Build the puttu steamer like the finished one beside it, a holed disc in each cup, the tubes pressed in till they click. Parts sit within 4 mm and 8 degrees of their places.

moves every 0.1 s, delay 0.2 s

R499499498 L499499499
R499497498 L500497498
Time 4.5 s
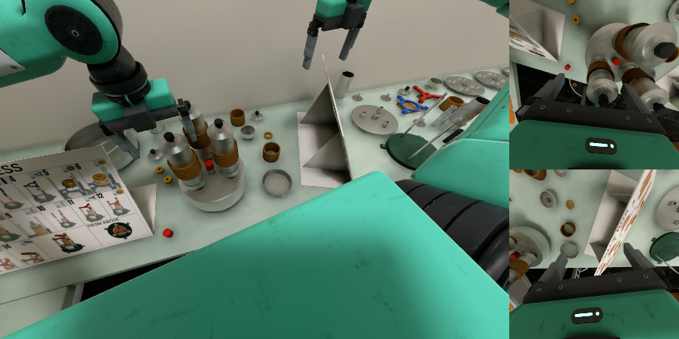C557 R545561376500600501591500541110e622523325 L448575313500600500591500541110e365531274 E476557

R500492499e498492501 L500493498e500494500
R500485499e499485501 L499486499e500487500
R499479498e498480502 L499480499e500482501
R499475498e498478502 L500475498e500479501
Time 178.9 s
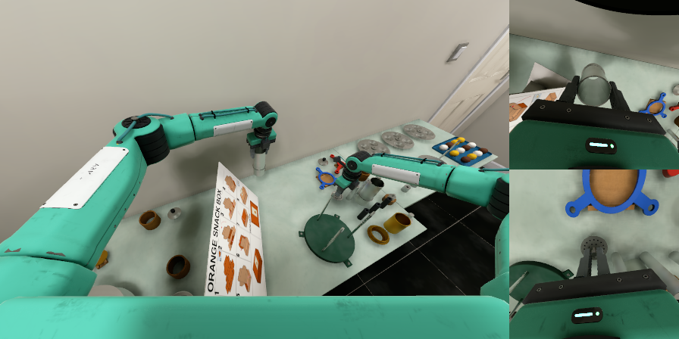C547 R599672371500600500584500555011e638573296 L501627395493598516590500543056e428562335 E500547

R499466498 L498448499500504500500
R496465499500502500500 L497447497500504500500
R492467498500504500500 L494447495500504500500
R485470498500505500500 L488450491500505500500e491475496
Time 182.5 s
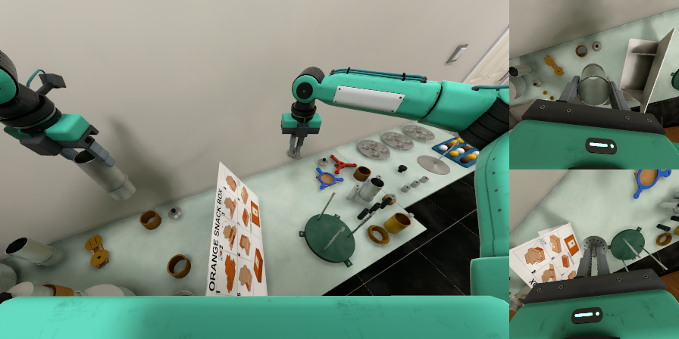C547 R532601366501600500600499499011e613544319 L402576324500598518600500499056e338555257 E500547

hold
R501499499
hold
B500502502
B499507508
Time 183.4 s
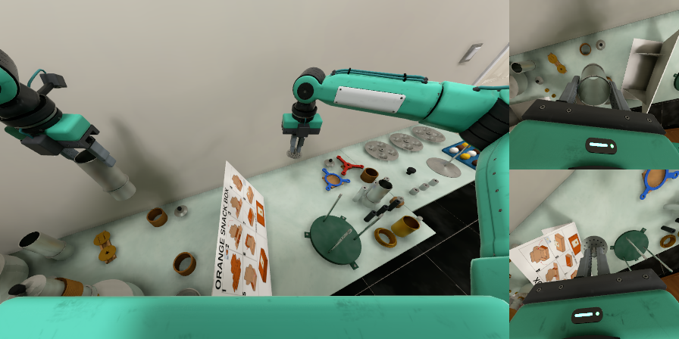C547 R532601366500600500600500499011e611544318 L402576324499598517600501499056e335554256 E500547

B489549555
B488554561
L500498498 B487558568
B485562573
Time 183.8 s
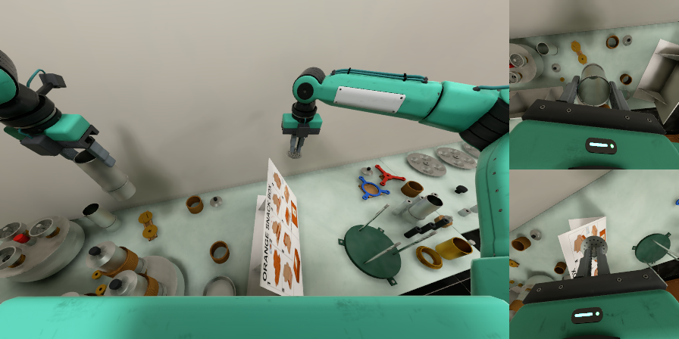C547 R533601366500600500600500499011e613544318 L403576324500598518600501499056e337554256 E500547

B484564575
B484565575
B485565576
B485564575
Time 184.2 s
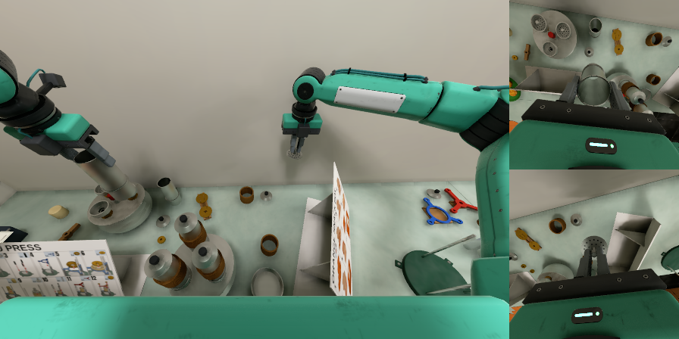C547 R533601365501600500600499499011e620544315 L403576324500598517600500499056e343554261 E500547

B485561571
B487558566
B488553561
B490546554
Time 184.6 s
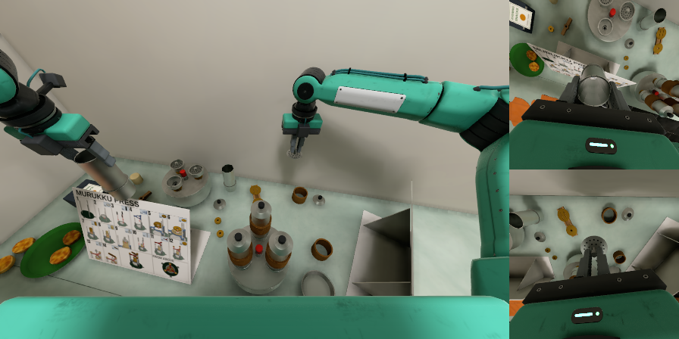C547 R533601366501600500600499499011e614544318 L403576324500598518600500499056e338554257 E500547

B492539546
B494532537
B495524527
B497514516
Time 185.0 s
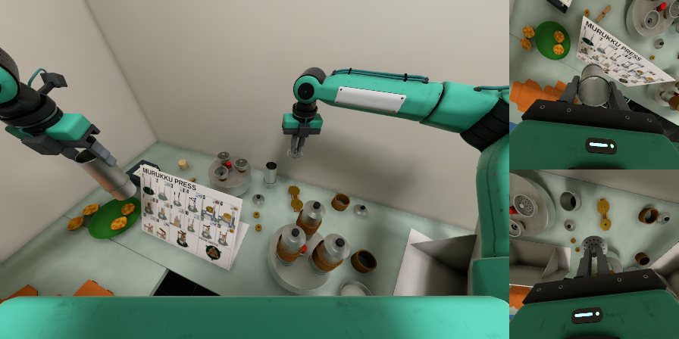C547 R534601366501600500600499499011e618544317 L404576324500598518600500499056e341554260 E500547

B499505506
hold
R503500500500501501500
R500499499
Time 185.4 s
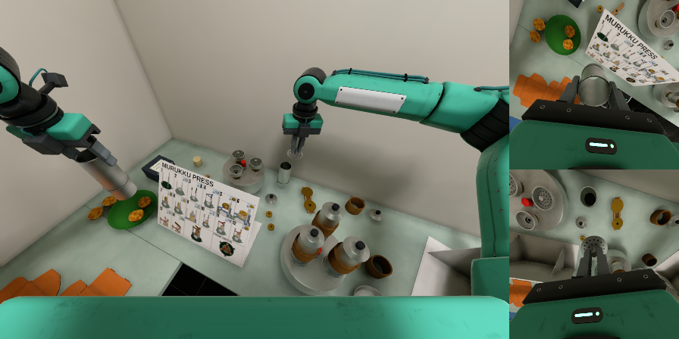C547 R534601366501600500600499499011e615544319 L404576324500598518600500499056e339554258 E500547

hold
hold
hold
hold
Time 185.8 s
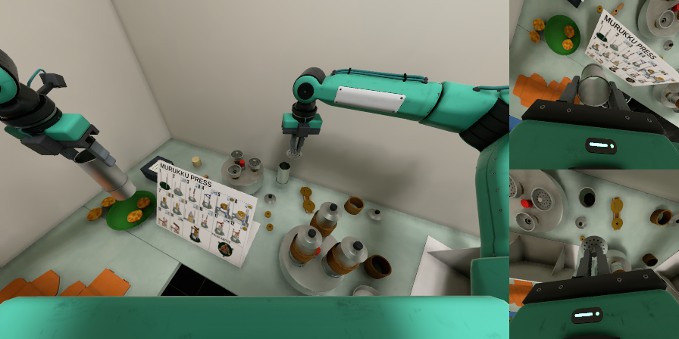C547 R533601366500600500600500498011e613544319 L403576324500598518600500499056e338554257 E500547

hold
R496502500
R488506502
R478512506
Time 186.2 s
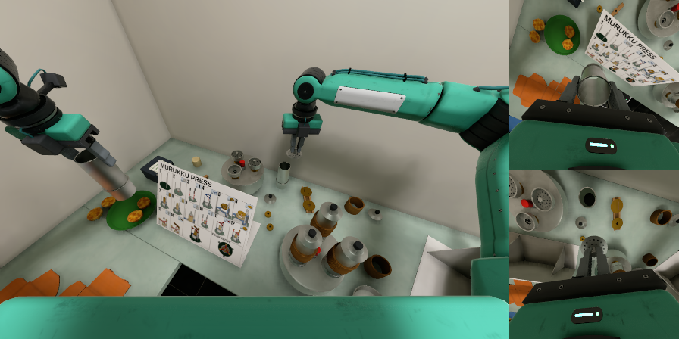C547 R533601366500600500600500498011e613544319 L403576324500598518600500499056e338554257 E500547

R469518509
R463523510
R461524511e460510519
R460524511
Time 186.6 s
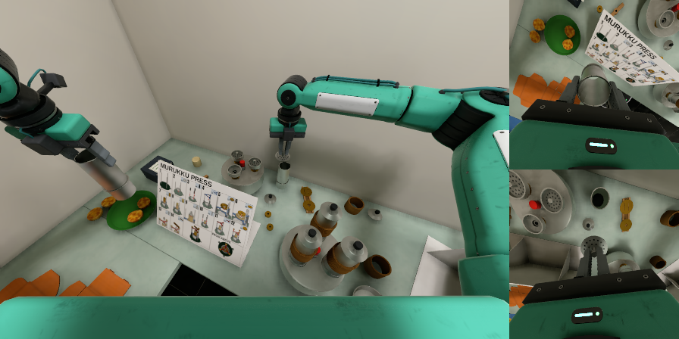C547 R521608370500600499600500498011e605547324 L403576324500598518600500499056e338554257 E500547

R459523511501499501500
R459524511
R459524512
R459525512e452515509
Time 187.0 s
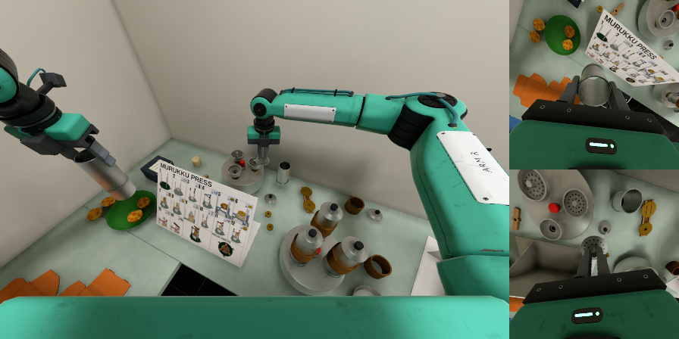C547 R500620376500600500600500499011e583554333 L403576324500598518600500499056e338554257 E500547

R460524511
R463522511
R467520509
R476513507
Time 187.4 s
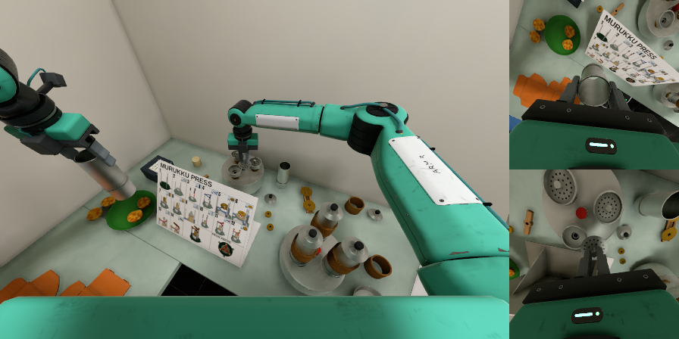C547 R485630380500600499600500499011e568559335 L403576324500598518600500499056e338554257 E500547

R486507504
R495503501
R500500499
hold
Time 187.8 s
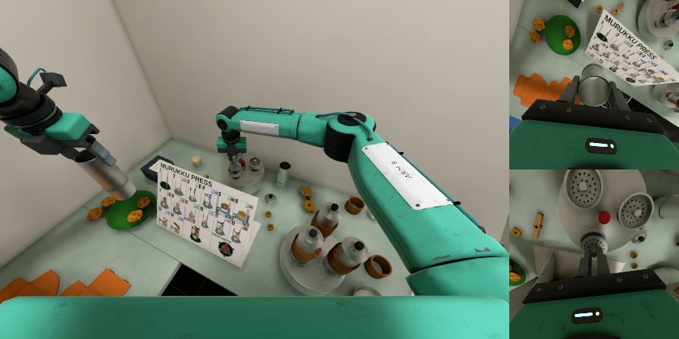C547 R475636383500600500600500499011e554565335 L403576324500598518600500499056e338554257 E500547

hold
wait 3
R500498499
hold
hold
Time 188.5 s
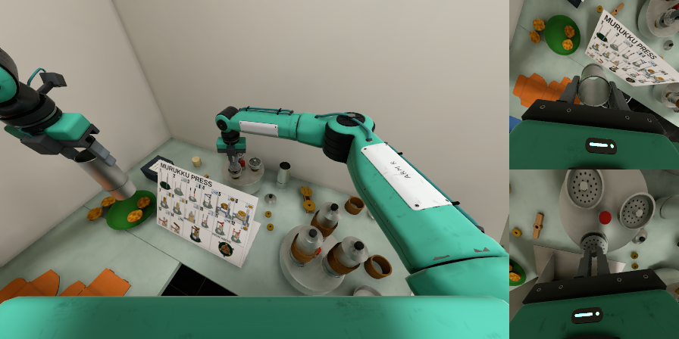C547 R475636384500600500600500499011e553565335 L403576324500598518600500499056e338554257 E500547

hold
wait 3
R502505499
R502511499
R502510499
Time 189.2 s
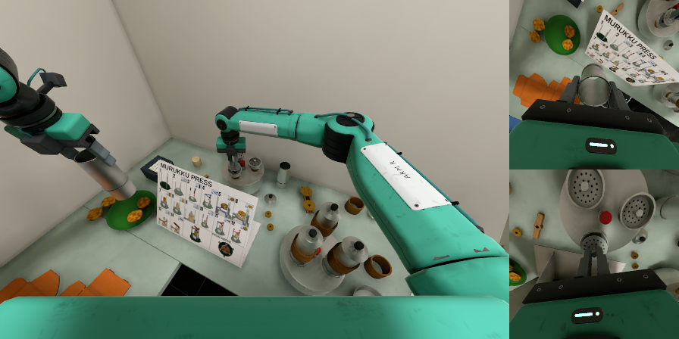C547 R475636384500600500600500499011e553565335 L403576324500598518600500499056e338554257 E500547

R501505499
R501504498
R501504498500499500500
R501504499
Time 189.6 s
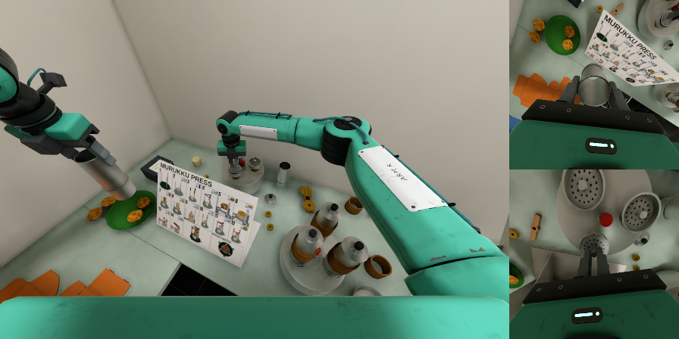C547 R475641384500600500600500499011e553568335 L403576324500598518600500499056e338554257 E500547

R501503499
hold
hold
hold
